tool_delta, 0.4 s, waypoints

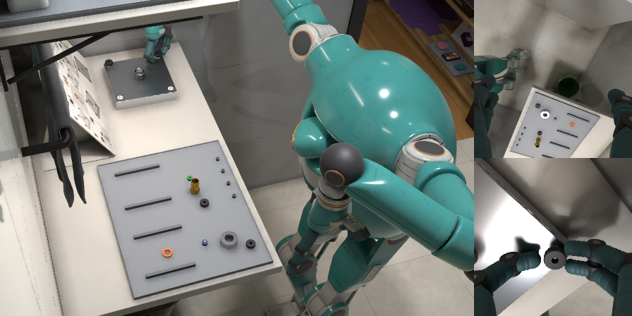R -163 1313 1615, 0 100 0, 40 0 92, 24, tips 0 -21 130, 12 20 131, -12 20 131. L 222 1030 728, 1 100 0, -76 1 -65, 126, tips 0 75 145, 12 -74 147, -12 -74 147. Base. Camera 1350, 5 74 68, 100 -6 0

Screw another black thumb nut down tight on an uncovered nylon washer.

R498501500500500390500t500500500i500500500m500500500 L500500500 B500500500
